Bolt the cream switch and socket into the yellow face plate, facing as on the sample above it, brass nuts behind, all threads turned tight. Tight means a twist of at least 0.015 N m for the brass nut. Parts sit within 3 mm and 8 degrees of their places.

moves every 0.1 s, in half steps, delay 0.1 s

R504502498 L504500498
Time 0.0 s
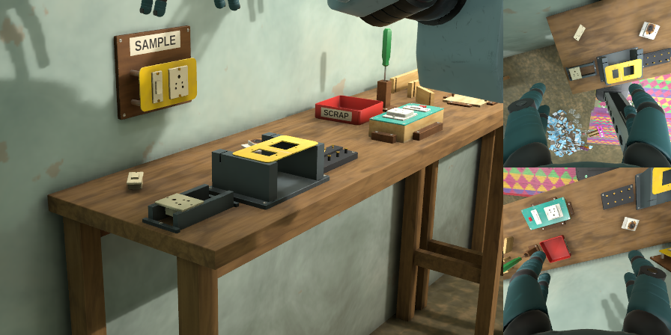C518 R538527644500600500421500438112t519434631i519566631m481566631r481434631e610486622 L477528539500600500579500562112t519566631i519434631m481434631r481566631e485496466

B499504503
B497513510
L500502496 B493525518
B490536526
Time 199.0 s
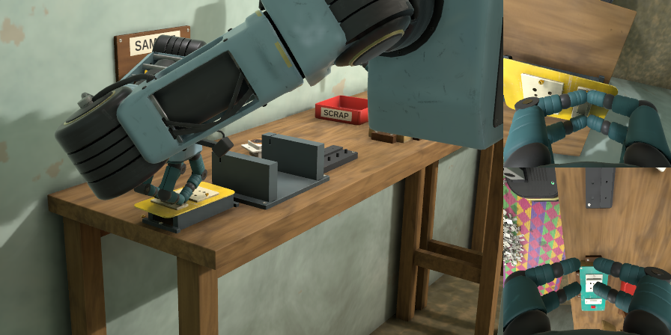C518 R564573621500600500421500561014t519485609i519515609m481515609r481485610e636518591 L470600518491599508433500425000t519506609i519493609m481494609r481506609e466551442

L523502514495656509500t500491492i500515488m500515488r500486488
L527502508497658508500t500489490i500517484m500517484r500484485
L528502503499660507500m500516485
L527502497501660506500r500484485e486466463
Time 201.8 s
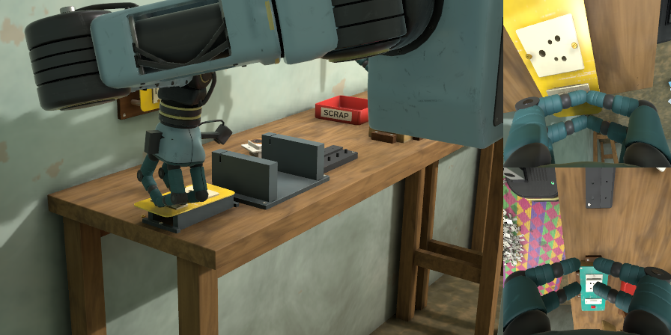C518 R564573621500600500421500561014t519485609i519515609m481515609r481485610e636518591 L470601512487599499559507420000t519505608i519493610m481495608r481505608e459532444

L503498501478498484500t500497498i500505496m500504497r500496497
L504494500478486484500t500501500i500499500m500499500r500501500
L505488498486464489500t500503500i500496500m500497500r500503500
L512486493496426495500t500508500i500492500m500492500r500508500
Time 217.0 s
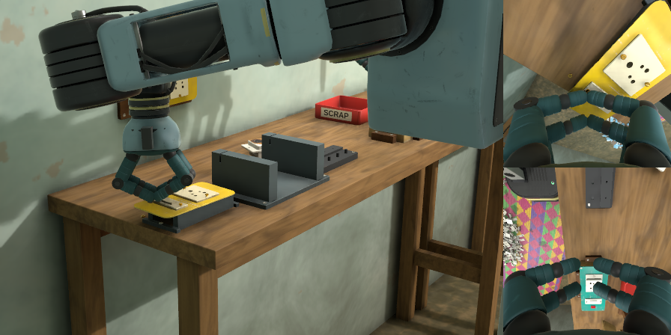C518 R564573621500600500421500561014t519485609i519515609m481515609r481485610e636518591 L463600518503599488597494478000t519506608i519493608m481493609r481507609e461533453

L481502512499652498500
L488500512500610500500m500502499
L495502509500564500500
L500500504
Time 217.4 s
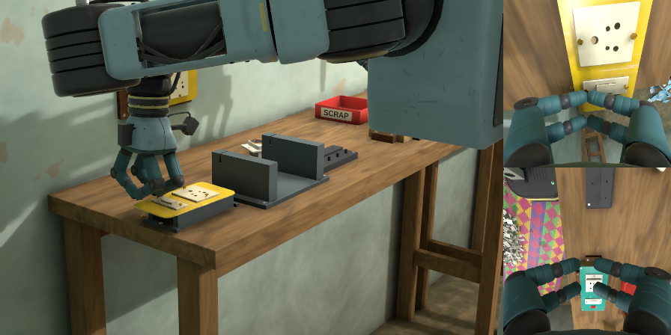C518 R564573621500600500421500561014t519485609i519515609m481515609r481485610e636518591 L460600520495599488562493422000t519506608i519493608m481493608r481507609e461531455

Lr500498499
Lt500499500
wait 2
L503500501t500501500i500499500m500499500r500501500
L503498501500496500500t500506500i500495500m500495500r500505500
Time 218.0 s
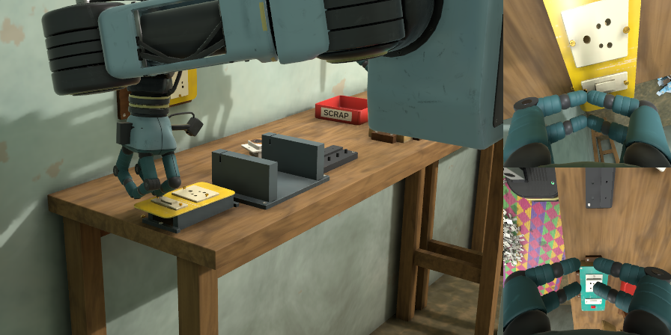C518 R564573621500600500421500561014t519485609i519515609m481515609r481485610e636518591 L460600520495599488558493419000t519506609i519493608m481493609r481507609e461531455

L504494500500484500500t500509500i500492500m500492500r500508500
L505490498500464500500i500493500m500493500
L512490493500426500500
L518494490500390500500
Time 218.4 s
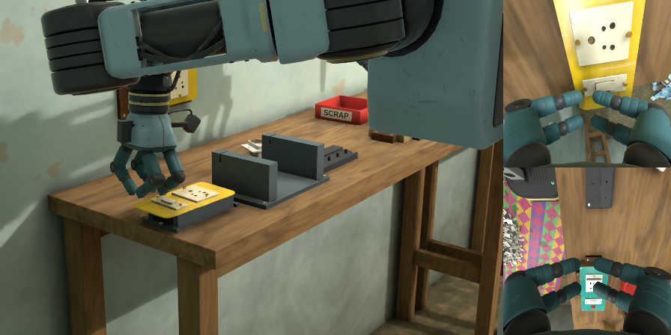C518 R564573621500600500421500561014t519485609i519515609m481515609r481485610e636518591 L461599519498599488577493436013t519515609i519485609m481486609r481514609e460531454

L522498490499366503500t500499500
L524500494499354503500t500499500
L525502498500350504500
L526500504499348507500
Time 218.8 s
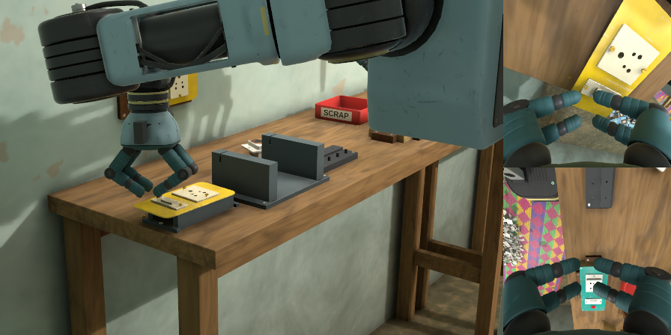C518 R564573621500600500421500561014t519485609i519515609m481515609r481485610e636518591 L465598518506599489599495511013t519514609i519485609m481485609r481514609e460533452

L526500508497348508500
L523500514494346507500
L521502517492346508500
L518502521492348506500
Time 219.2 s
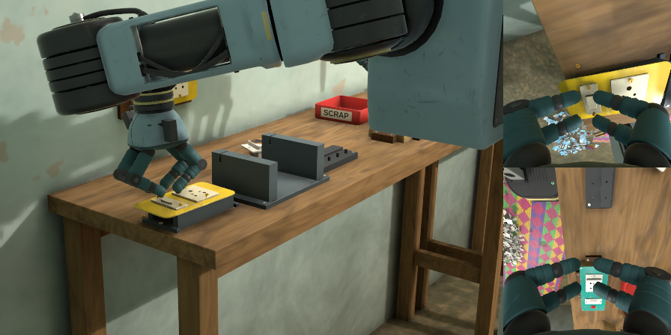C518 R564573621500600500421500561014t519485609i519515609m481515609r481485610e636518591 L468598520509599493566500575013t519514609i519485609m481485609r481514609e461535451

L512502523491348504500
L507502525492348501500e500506485
L502502525491346500500
L498502525493346499500
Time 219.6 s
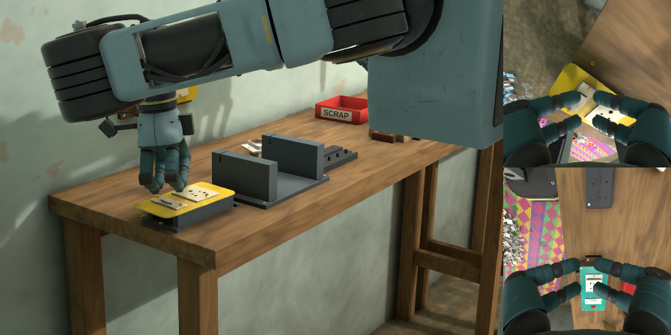C518 R564573621500600500421500561014t519485609i519515609m481515609r481485610e636518591 L469598523512599497487505599013t519514609i519485609m481485609r481514609e462537452

L493500523495348498500
L487500521497348499500
L482502514500348500500
L481502511501348502500
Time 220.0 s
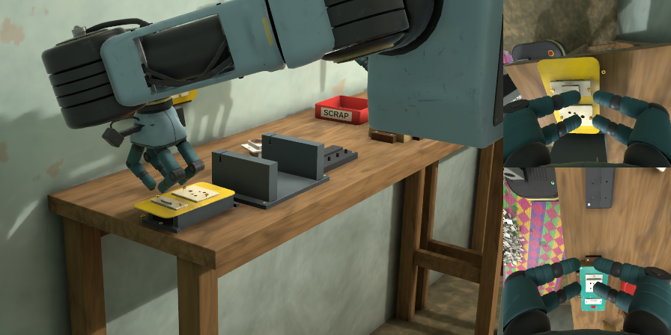C518 R564573621500600500421500561014t519485609i519515609m481515609r481485610e636518591 L466598527511599507412507546013t519514609i519485609m481485609r481514609e462538451

L479500507502348504500
L479502503501346506500
L480500498499346507500
L480500494497346508500
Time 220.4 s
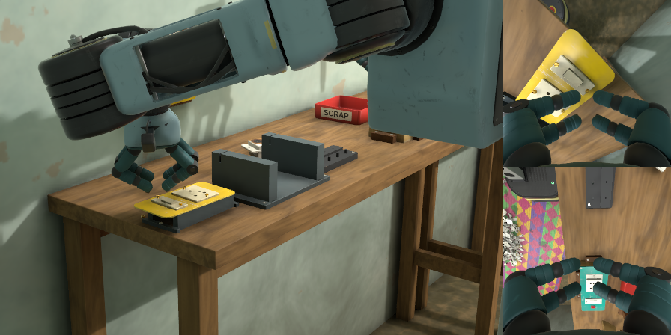C518 R564573621500600500421500561014t519485609i519515609m481515609r481485610e636518591 L462598527499599511407503464013t519514609i519485609m481485609r481514609e462540448

L484502489495348509500
L487502486494354507500e501506493
L491508489494382507500
L494512492495418504500
